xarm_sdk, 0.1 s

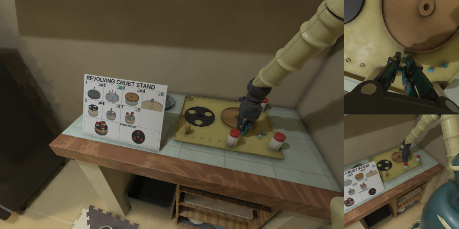R 641 -424 50, 1 1 -100, -24 -97 -1, 15. Base. Camera 135 -12 596, 76 -10 -64, -12 -99 0
arm.set_servo_cartesian([641.1, -424.0, 49.7, -179.6, -0.3, -13.9])
arm.set_gripper_position(112)
base.move(0.0, 0.0, 0.0)

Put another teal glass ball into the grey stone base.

arm.set_servo_cartesian([663.6, -398.0, 80.4, -179.7, -0.2, -13.9])
arm.set_gripper_position(83)
